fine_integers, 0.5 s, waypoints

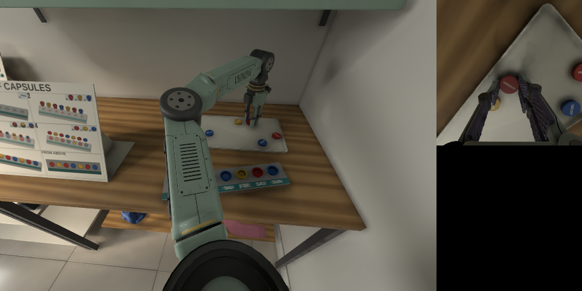R 844 -76 828, 1 0 -100, -75 -66 -1, 35. Base. Head 6 45. Camera 237 9 1247, 71 8 -70, 11 -99 0
84410,-7618,82788,-28541,13010,-57,3510,0,0,0,1055,7768

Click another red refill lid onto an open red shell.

82567,-6872,86945,-28370,13382,-69,33,-3,3,0,1057,7765
